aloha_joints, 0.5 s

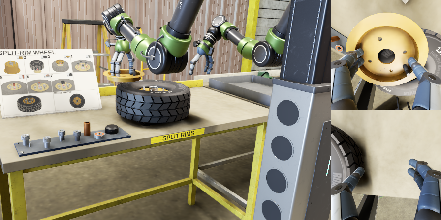R joints 6 22 90 44 -107 84, 623 -198 187, 22 4 -98, 17 -99 0, 99, tips 0 -58 146, 12 58 147, -12 57 147. L joints 6 21 94 35 -94 126, 617 210 201, 0 0 -100, 53 -85 0, 99, tips 0 60 147, 12 -57 148, -12 -57 147. Torso joints 768. Base. Camera -568 777 436, 80 -53 -29, -54 -84 5
[0.097, 0.373, 1.640, 0.611, -1.635, 2.193, 0.79, 0.000, 0.060, 0.147, 0.012, -0.057, 0.148, -0.012, -0.057, 0.147, 0.109, 0.376, 1.574, 0.766, -1.864, 1.473, 0.78, 0.000, -0.058, 0.146, 0.012, 0.058, 0.147, -0.012, 0.057, 0.147, 0.768, 0.000, 0.000, 0.000]

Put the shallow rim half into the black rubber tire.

[-0.122, 0.330, 1.654, 0.592, -1.579, 2.226, 1.00, 0.000, 0.091, 0.134, 0.012, -0.081, 0.140, -0.012, -0.080, 0.140, 0.109, 0.376, 1.575, 0.766, -1.863, 1.472, 0.78, 0.000, -0.058, 0.145, 0.012, 0.058, 0.147, -0.012, 0.057, 0.147, 0.768, 0.000, 0.000, 0.000]
